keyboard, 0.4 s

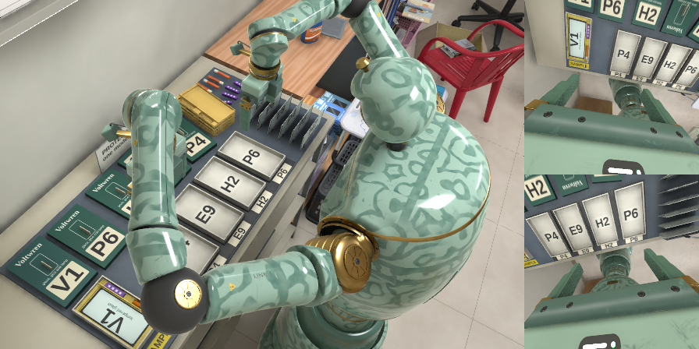R 72 766 800, 0 100 0, 51 0 86, 110. L -119 730 519, 0 100 0, 51 0 86, 110. Base. Camera 1898, 8 78 62, 99 -11 0

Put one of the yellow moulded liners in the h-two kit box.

B 27 39 0.2
